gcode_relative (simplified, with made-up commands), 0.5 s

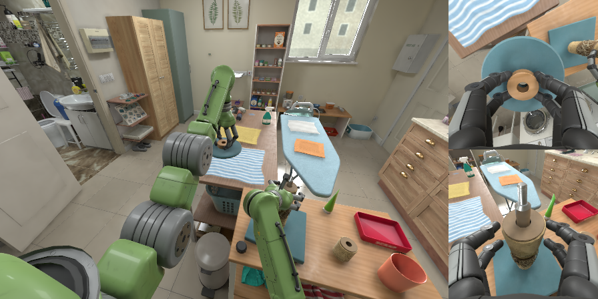R 626 -56 243, 79 -35 -50, -40 -92 0, 75, tips 18 -46 146, 18 45 146, -18 45 146, -18 -45 146. L 686 229 379, 0 -1 -100, -38 -93 0, 33, tips 19 24 146, 18 -25 146, -18 -25 146, -18 24 146. Camera 120 30 749, 79 27 -56, 33 -95 0

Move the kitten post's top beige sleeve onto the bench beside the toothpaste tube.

T1 G91 G1 X0.3 Y0.1 Z-0.2 A0.0 B0.0 C0.0 S62.0
T1 M100 (thumb) 0.0 7.4 0.1
T1 M100 (index) 0.0 -7.6 0.1
T1 M100 (middle) 0.0 -7.6 0.1
T1 M100 (ring) 0.0 7.6 0.1
T2 G91 G1 X-0.4 Y0.0 Z0.3 A0.0 B0.0 C0.0 S18.1
T2 M100 (thumb) 0.0 -0.2 -1.0
T2 M100 (index) 1.0 -0.7 -1.1
T2 M100 (middle) 1.0 -0.7 -0.1
T2 M100 (ring) 1.0 0.8 -0.1
